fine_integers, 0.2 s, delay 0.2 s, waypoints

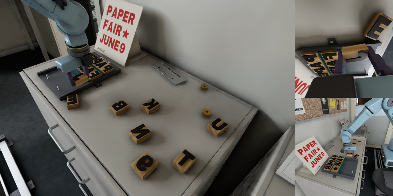R 524 259 60, 0 0 -100, -99 -11 0, 49. Base. Camera 305 -266 434, 53 52 -67, 71 -70 2
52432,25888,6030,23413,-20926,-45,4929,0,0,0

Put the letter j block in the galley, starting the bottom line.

51281,28992,5030,22383,-22027,-46,3968,0,-6,2
